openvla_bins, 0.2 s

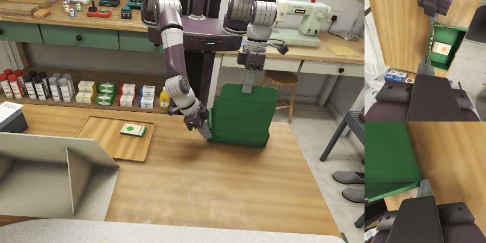R 91 49 928, 48 72 51, -23 66 -72, 0. L 208 -106 824, -9 88 46, 7 -45 89, 2. Base. Camera 1473, 7 -78 -62

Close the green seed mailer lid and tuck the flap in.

128 128 128 128 128 128 1 128 128 128 125 127 128 1 128 128 128
